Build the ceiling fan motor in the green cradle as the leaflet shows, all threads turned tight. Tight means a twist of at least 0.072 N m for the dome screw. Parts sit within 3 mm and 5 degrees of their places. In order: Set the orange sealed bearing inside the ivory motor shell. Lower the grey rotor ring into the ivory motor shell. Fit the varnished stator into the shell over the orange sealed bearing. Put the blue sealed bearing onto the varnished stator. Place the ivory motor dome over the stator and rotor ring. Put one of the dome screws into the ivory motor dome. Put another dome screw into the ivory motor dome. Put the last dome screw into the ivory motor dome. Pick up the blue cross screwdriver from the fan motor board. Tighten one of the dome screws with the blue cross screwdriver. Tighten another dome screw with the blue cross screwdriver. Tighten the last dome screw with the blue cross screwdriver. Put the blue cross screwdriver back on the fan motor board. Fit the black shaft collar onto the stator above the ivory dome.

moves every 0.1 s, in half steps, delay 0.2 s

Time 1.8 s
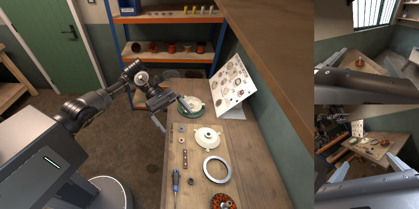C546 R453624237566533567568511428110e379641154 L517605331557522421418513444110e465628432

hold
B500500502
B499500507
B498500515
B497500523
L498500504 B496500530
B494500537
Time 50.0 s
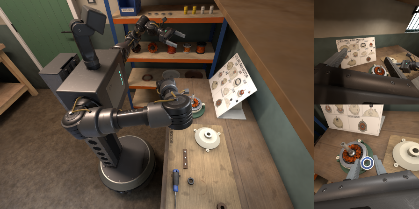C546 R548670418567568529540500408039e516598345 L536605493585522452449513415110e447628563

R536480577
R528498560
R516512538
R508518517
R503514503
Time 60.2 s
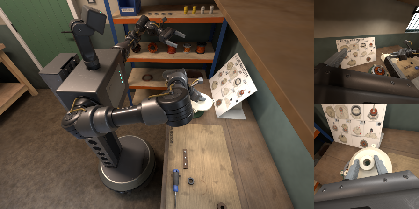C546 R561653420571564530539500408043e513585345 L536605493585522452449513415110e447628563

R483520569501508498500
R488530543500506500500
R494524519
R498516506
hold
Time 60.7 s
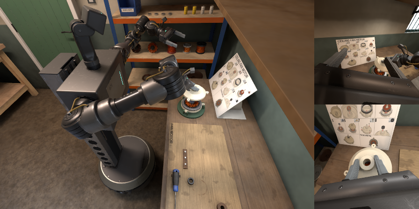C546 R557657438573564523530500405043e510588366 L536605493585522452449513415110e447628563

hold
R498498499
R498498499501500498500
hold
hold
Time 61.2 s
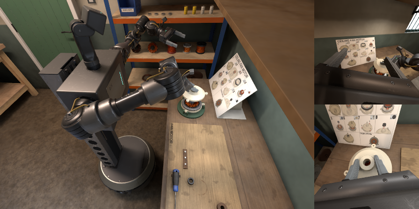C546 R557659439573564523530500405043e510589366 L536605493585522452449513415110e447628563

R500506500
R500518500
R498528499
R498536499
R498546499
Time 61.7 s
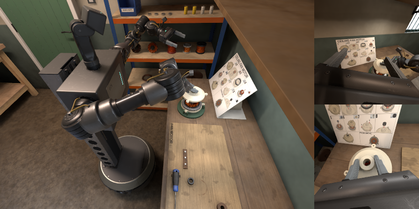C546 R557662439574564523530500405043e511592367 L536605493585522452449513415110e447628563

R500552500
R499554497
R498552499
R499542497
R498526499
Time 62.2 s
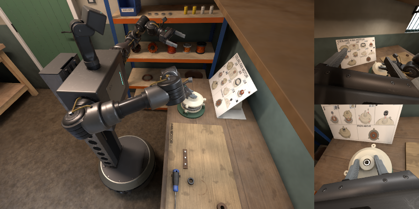C546 R557676439574564523530500405043e512601368 L536605493585522452449513415110e447628563

R498512499
hold
hold
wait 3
R499502497
R499506497
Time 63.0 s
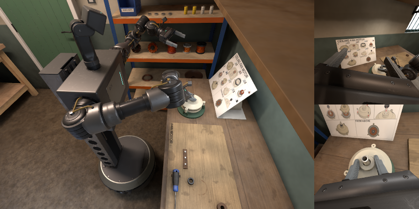C546 R557680439573564523530500405043e513604368 L536605493585522452449513415110e447628563

R500508500
R500508500
R498508499
R498508499
hold
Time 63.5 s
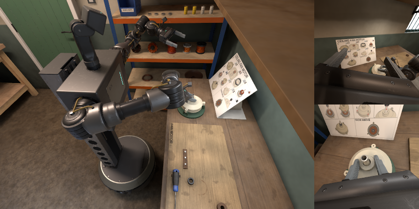C546 R557682439573564523530500405043e513606368 L536605493585522452449513415110e447628563

hold
R498502499500500500521
hold
hold
hold
hold
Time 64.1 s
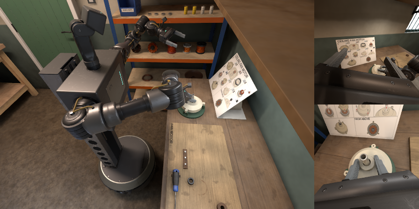C546 R557683439574564523530500405056e513606369 L536605493585522452449513415110e447628563

hold
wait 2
R493486497
R483472493500500500494
R471456476
R459448458499498502465
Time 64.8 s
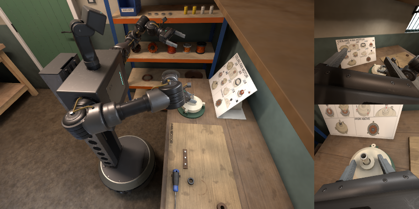C546 R556680438574564523530500405063e513604368 L536605493585522452449513415110e447628563

R458462427499494502500
R462486401499488502480
R470510384499484502500
R473520381499482502500
R474528380499482502500
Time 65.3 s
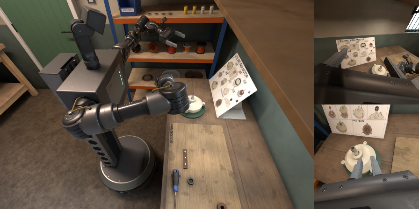C546 R546674419571564529538500407024e516598348 L536605493585522452449513415110e447628563

R474532380499480502500
R476534380498478504500
R477536379498476504500e431572293
R478536379499476502500e405570306
R477534383500478500500e389566329
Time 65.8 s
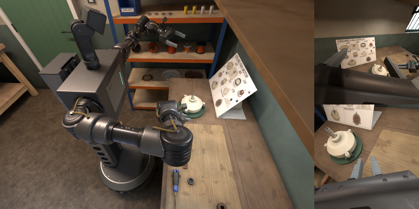C546 R540682388563566540554500416024e509610301 L536605493585522452449513415110e447629563

R477532387499480502500
R480532391499482502500
R484532401500486500500
R487526416500490500500
R490518437500492500500
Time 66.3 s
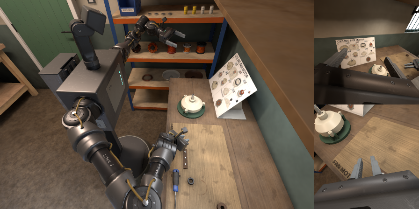C546 R534690360555567549567499426024e481622266 L535605493585522452449513415110e447628563

R492512457
R494508473499498502500
R497504486
R500502496
hold
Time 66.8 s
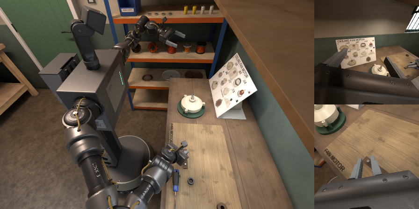C546 R532693349553568551570500428024e470623259 L536605493585522452449513415110e447628563

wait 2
R505508504
R508514508
R509518508
R509518508503498499500e511508509
R506516507
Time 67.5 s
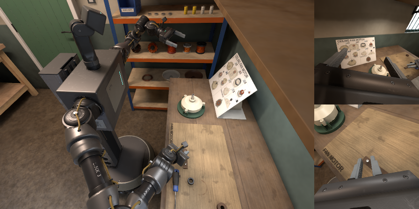C546 R533695350553568551570500428024e472625261 L536605493585522452449513415110e447628563

R503512503500500500500
hold
hold
hold
R500500500500500500476
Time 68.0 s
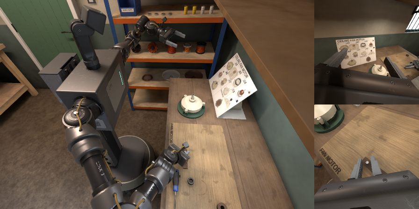C546 R535698351552568552570500429024e474626262 L536605493585522452449513415110e446628563

hold
hold
hold
hold
hold
hold
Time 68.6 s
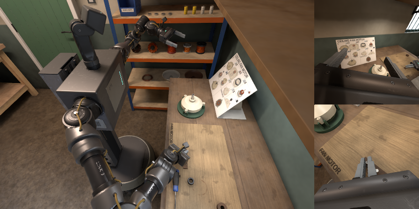C546 R535698351552568552570500429008e474626262 L536605493585522452449513415110e446628563

hold
R500488500
R504474506
R513460530
R526454555
R539454580
R548462595e590472574
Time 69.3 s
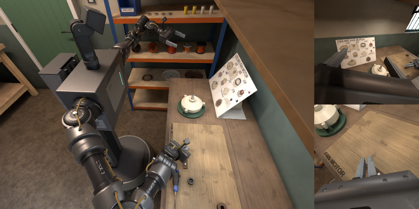C546 R537691357552567552570500429008e479622265 L535605493585522452449513415110e446628563

R551468603500498500500e591472587
R551474603e584474593
R549476602500498500500
R551478603
R550484605
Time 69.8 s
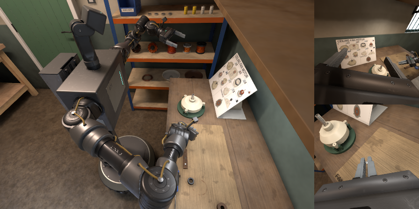C546 R550683383551568553571500430008e501616287 L536605493585522452449513415110e447628563

R550486605498498499500
R552486606
R552488606501498498500
R552492606e531496609
R550498605e526500611
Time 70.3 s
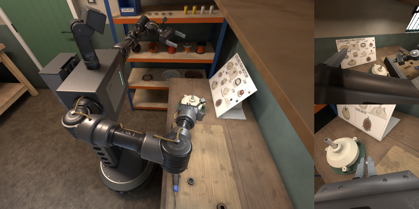C546 R564680410551568553572500431008e514615314 L536605493585522452449513415110e446628563

R548502600
R544510593500498500500
R535520570
R523526543
R512522518
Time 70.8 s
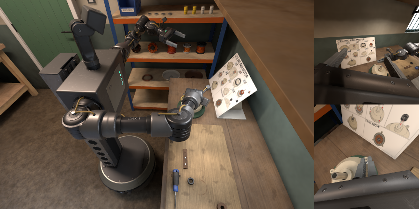C546 R576681435550568554573500432008e517617342 L536605493585522452449513415110e447628563

R503516503
R501508498
hold
hold
hold
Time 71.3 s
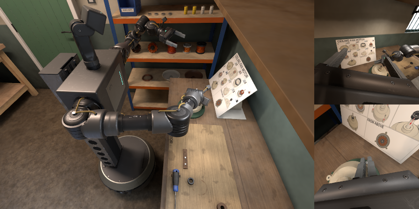C546 R577685437550568554573500432008e517620345 L536605493585522452449513415110e447628563

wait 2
R501504498
R501510498
R501514498
R498512499
R498512499
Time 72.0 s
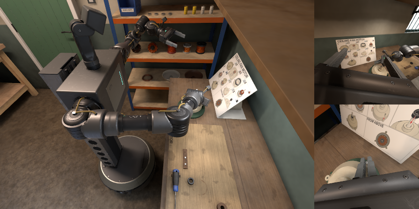C546 R577687437550568554573500432008e517621345 L536605493585522452449513415110e447628563

R500512500
R500508500
hold
hold
hold
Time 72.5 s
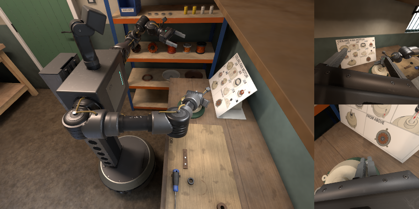C546 R577689437550568554573500432008e517623346 L536605493585522452449513415110e447628563

R501496498501500498510
R501496498500500500505
R500498500500500500500
hold
hold
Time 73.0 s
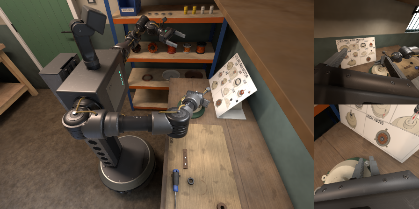C546 R577689437550568554573500432013e517622345 L536605493585522452449513415110e447628563

hold
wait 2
R501486494
R498472484500500500509
R486456457500502500500
R471452426500502500511
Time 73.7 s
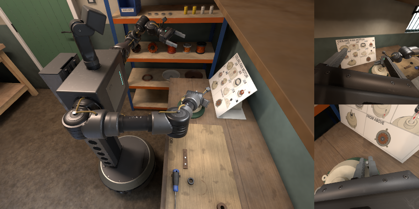C546 R577687437550567554573500432013e517621344 L536605493585522452449513415110e447628563

R458456401500502500500
R448472384500504500500
R444488378500504500500e474482373
R442498377499504502500e464486377
R441506376499504502500e457492379
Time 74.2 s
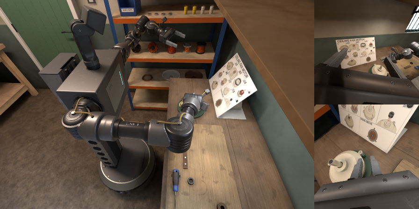C546 R568677414552567553571500430024e514613316 L536605493585522452449513415110e447628563

R438512377500504500500e448502379
R438516377500504500500
R440520378501506503500
R440524378501506503500
R440528378500504500500
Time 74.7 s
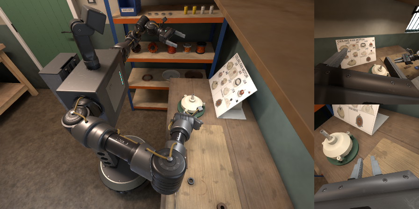C546 R552679383554567550568499427024e499614285 L536605493585522452449513415110e446628563

R440534382500504500500e399522401
R445536387
R453534403500502500500
R459534419500502500500
R471528442
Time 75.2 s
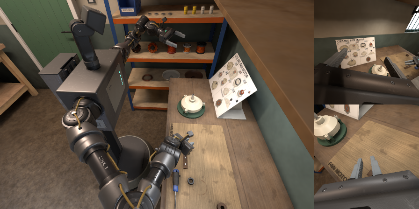C546 R538687352556567548565500424024e473620261 L536605493585522452449513415110e447628563

R481522459499502502500
R491514476
R494510489
hold
hold
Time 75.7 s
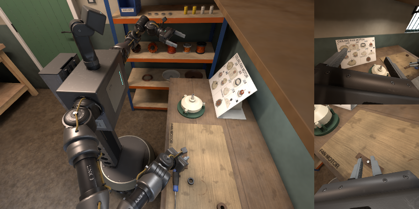C546 R532693340556568547564500423024e463623256 L536605493585522452449513415110e447628563

hold
R505506504
R509514508
R511518509
R508520506
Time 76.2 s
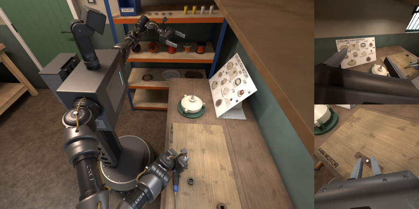C546 R532695341556568547564500424024e464624256 L535605493585522452449513415110e447628563

R505516504
R503512503
hold
hold
hold
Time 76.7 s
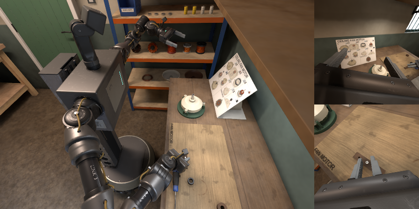C546 R534698342556568547564500423024e466626258 L536605493585522452449513415110e447628563

R498500499501500498476
hold
R500500500500500500500
hold
hold
hold
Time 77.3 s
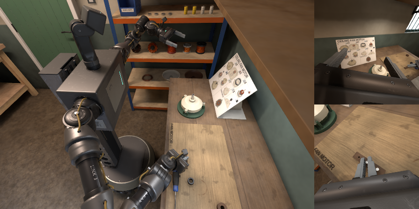C546 R534698342557567547564500424008e466626258 L536605493585522452449513415110e447628563

hold
R499488502
R501472507
R503452528500498500500e522472510
R507438555500496500500e546460520
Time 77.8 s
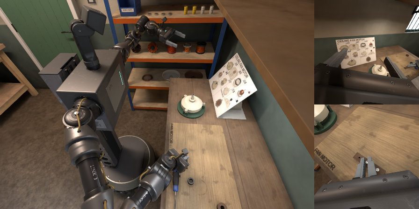C546 R534696342557568547564500423008e466625257 L536605493585522452449513415110e447628563

R509438580500494500500e568460538
R512444599500490500500e583464554
R514454609500490500500e594464569
R514460613500488500500
R513468615500488500500
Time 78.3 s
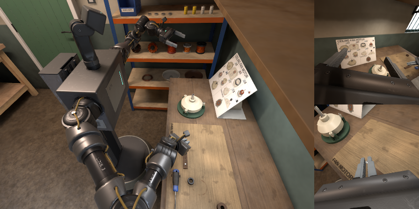C546 R536681363554567551569500428008e484616269 L536605493585522452449513415110e447628563

R513472615500488500500
R512476617500488500500
R513480615500486500500e565474600
R512484617500486500500
R512486617500486500500
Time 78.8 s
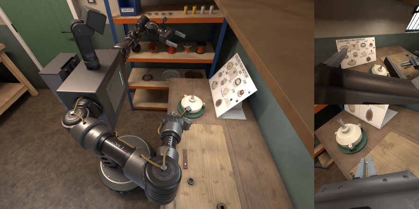C546 R540675394547567557577500436008e504609293 L536605493585522452449513415110e447628563

R512490617500486500500
R512494617500486500500
R512498619501488498500
R512504617501488498500e521506603
R513510615500490500500e514508604
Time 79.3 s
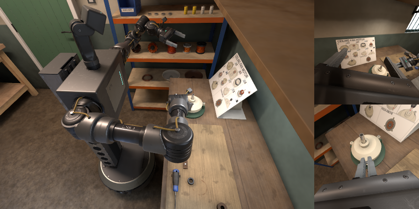C546 R543673424540568562584500446008e515609321 L536605493585522452449513415110e447628563

R513516615500490500500e508516606
R511526605500492500500e504528600
R510534592501492498500e501530588
R508540567
R506542542
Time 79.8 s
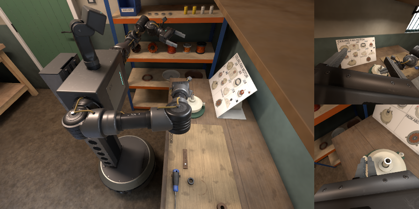C546 R546678453534568565589500454008e517613347 L536605493585522452449513415110e447628563

R504532517502498501500
R501520503
R502508496500500500500
hold
hold
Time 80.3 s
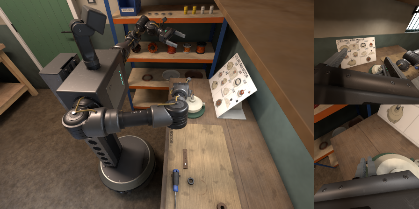C546 R547685458533567566589500455008e516619353 L536605493585522452449513415110e447628563

hold
R498504499
R499508497
R499510497
R501510498
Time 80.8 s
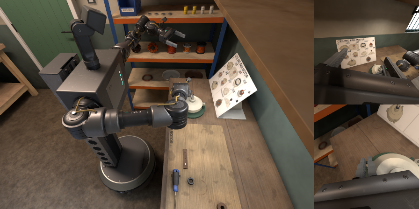C546 R547686458533568566589500455008e516619353 L536605493585522452449513415110e447628563

R500512500
R500512500
R501508498
R501504498
hold
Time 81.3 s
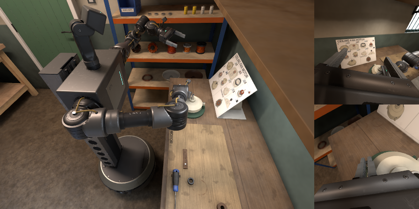C546 R547688458533568566589500455008e516621353 L536605493585522452449513415110e447628563

hold
R498500499500500500510
R498500499500500500505
hold
hold
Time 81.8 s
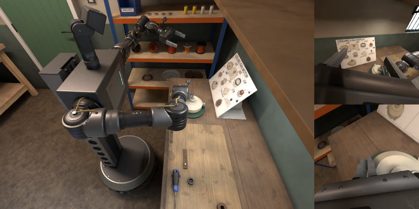C546 R547689458534567566589500455008e516622353 L536605493585522452449513415110e447628563

hold
hold
R501486498
R499468493500502500509
R494442473500504500500
R489424450500506500510
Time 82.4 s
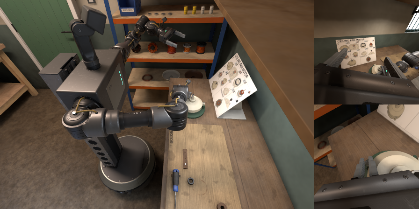C546 R547687458534568566589500455013e516620352 L536605493585522452449513415110e447628563

R487422420500508500500
R484430397500512500500
R483448384500514500500
R484462377500514500500e485460393
R483476373499516502500e478468390
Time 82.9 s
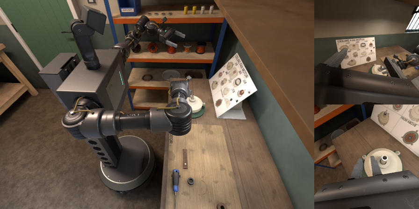C546 R544669440539567563585500448024e517606332 L536605493585522452449513415110e447628563

R483486368499516502500e472478390
R483496368500518500500e464484388
R483502368500518500500
R483510368499518502500
R483516368499518502500
